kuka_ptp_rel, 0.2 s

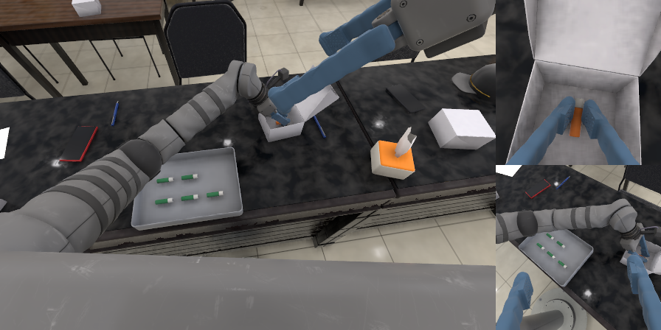R joints 87 39 -35 139 -120 121 2, 342 -70 434, 35 53 -77, 84 -54 1, 124. L joints 51 6 -53 70 -143 79 -51, 627 -111 35, 18 -58 -80, -95 -30 0, 10. Camera 88 2 611, 51 1 -86, 3 -100 0

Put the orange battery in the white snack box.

L: PTP_REL {A1 -0.20, A2 -0.16, A3 -0.05, A4 -0.51, A5 0.12, A6 -0.49, A7 -0.21}
L: GRIP(0.0)
